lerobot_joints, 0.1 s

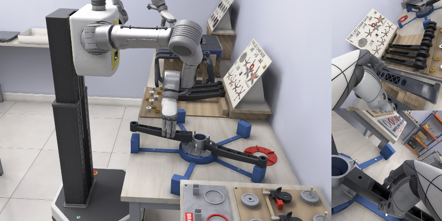R joints 94 49 -124 121 -102 81 0, 399 -286 881, -4 0 -100, -1 -100 0, 28, tips 15 27 134, 25 71 135, 7 71 135, -11 71 132. L joints 49 130 -70 115 151 -45 -65, 365 580 1093, 0 0 -100, -77 64 0, 104, tips 9 10 133, 25 -112 135, 6 -113 135, -11 -113 131. Torso joints 759. Base. Camera 380 -1512 1620, 0 89 -46, 100 2 4
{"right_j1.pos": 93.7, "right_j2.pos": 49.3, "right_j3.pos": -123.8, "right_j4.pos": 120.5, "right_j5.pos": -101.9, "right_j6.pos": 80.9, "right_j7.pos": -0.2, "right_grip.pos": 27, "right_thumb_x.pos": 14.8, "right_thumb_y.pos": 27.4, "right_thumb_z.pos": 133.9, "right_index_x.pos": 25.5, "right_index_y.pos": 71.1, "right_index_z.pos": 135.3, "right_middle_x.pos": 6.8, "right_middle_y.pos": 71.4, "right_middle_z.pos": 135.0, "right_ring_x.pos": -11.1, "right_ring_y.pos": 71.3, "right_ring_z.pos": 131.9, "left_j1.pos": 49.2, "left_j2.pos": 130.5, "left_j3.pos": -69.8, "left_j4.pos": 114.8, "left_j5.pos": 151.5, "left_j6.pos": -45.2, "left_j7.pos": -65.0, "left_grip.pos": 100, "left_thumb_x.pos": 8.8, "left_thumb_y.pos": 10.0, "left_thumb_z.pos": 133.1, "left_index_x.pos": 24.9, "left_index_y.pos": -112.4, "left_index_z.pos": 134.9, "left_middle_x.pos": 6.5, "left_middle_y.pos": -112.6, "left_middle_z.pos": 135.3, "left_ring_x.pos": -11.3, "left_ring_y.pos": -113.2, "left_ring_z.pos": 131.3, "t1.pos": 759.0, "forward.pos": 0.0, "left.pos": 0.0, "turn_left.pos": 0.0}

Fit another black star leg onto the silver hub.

{"right_j1.pos": 93.4, "right_j2.pos": 49.2, "right_j3.pos": -123.8, "right_j4.pos": 120.1, "right_j5.pos": -102.1, "right_j6.pos": 80.8, "right_j7.pos": -0.4, "right_grip.pos": 12, "right_thumb_x.pos": 20.8, "right_thumb_y.pos": 67.5, "right_thumb_z.pos": 117.9, "right_index_x.pos": 22.8, "right_index_y.pos": 50.2, "right_index_z.pos": 128.1, "right_middle_x.pos": 6.0, "right_middle_y.pos": 58.7, "right_middle_z.pos": 129.9, "right_ring_x.pos": -10.9, "right_ring_y.pos": 63.3, "right_ring_z.pos": 129.0, "left_j1.pos": 49.2, "left_j2.pos": 130.5, "left_j3.pos": -69.8, "left_j4.pos": 114.8, "left_j5.pos": 151.5, "left_j6.pos": -45.2, "left_j7.pos": -65.0, "left_grip.pos": 100, "left_thumb_x.pos": 8.8, "left_thumb_y.pos": 9.9, "left_thumb_z.pos": 133.1, "left_index_x.pos": 24.9, "left_index_y.pos": -112.5, "left_index_z.pos": 134.8, "left_middle_x.pos": 6.5, "left_middle_y.pos": -112.6, "left_middle_z.pos": 135.3, "left_ring_x.pos": -11.3, "left_ring_y.pos": -113.2, "left_ring_z.pos": 131.3, "t1.pos": 759.0, "forward.pos": 0.1, "left.pos": 0.0, "turn_left.pos": 0.0}
